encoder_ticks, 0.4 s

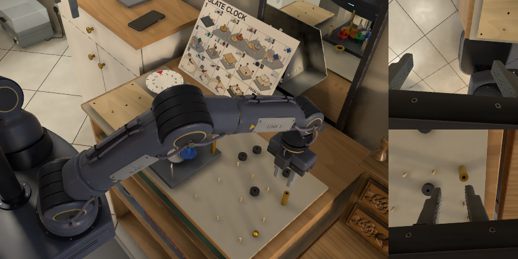R joints 23 38 2 67 -21 69 -15, 535 -440 116, -1 0 -100, 1 -100 0, 32. L joints 7 -2 4 88 -20 92 -4, 364 339 338, 0 0 -100, 0 -100 0, 110. Torso joints 480. Base. Camera -46 -748 914, 46 53 -71, 76 -65 1
2306,2482,2070,2812,1805,2831,1876,32,2129,2031,2091,3046,1822,3099,1998,110,480,0,0,2048

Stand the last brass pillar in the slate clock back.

2333,2516,2066,2790,1807,2806,1851,32,2128,2031,2091,3046,1821,3100,1999,110,480,0,0,2048
